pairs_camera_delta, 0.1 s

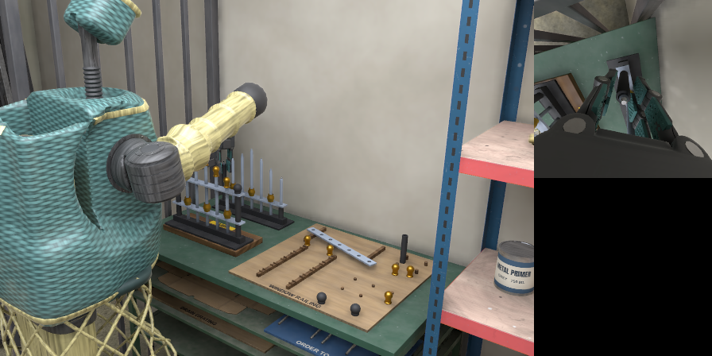R -178 -44 2358, -2 95 32, 94 -10 34, 30. Base. Camera 915, 0 -94 -33

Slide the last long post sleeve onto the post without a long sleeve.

position x=+0 y=-6 z=-2 rotation rx=-0.1 ry=+0.0 rz=-0.1 | base forward=+0 left=+0 turn_left=+0.0
